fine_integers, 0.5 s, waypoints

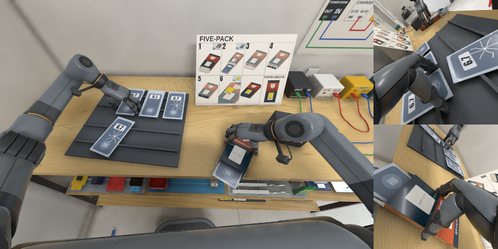R 393 -232 26, 6 -4 -100, 60 80 0, 96, tips 17 -14 122, 29 102 125, 6 100 125, -17 99 121. L 613 238 33, 3 -1 -100, 19 98 0, 93, tips 17 8 123, 29 -101 125, 6 -101 125, -13 -40 67. Base. Head -4 53. Camera 124 -5 533, 60 -4 -80, -7 -100 0
39291,-23217,2591,9704,29134,-343,9600,1667,-1361,12155,2864,10196,12476,560,9977,12494,-1729,9928,12088,61256,23824,3272,2989,30952,-88,9266,1661,791,12337,2857,-10113,12467,560,-10136,12478,-1309,-4011,6673,0,0,0,-730,9205

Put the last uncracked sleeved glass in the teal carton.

39305,-23258,2320,9695,29145,-384,8337,1775,10,12547,2968,9730,12538,460,9900,12518,-1929,9716,12078,61267,23811,2657,2986,30951,-224,9074,1655,539,12337,2847,-9862,12468,560,-9944,12478,-1311,-4011,6684,-1,2,-4,-721,9203
